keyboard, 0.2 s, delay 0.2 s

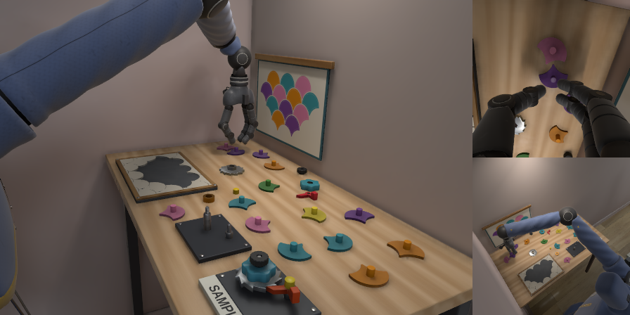R 11 335 1219, 0 100 0, 85 0 52, 19, tips 0 -21 176, 15 20 178, -15 20 178. Base. Camera 395, 1 32 95, 100 -2 0

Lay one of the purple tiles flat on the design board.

> d1 f12 w4
